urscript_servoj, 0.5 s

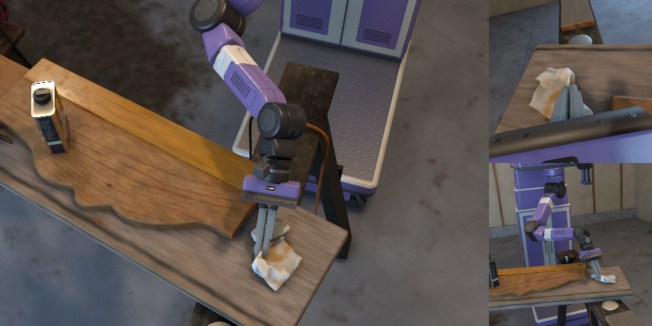R joints 47 58 -85 96 -155 61 47, 1010 34 816, 74 8 -67, 11 -99 0, 3. Torso joints 352. Camera 1563 175 1959, -54 -17 -83, -30 95 0
servoj([0.8121, 1.0065, -1.4912, 1.6793, -2.7035, 1.0712, 0.8191])
rq_move(248)
set_torso([0.352])

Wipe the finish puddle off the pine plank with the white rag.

servoj([0.8215, 1.0125, -1.4905, 1.6578, -2.6855, 1.0560, 0.7980])
rq_move(243)
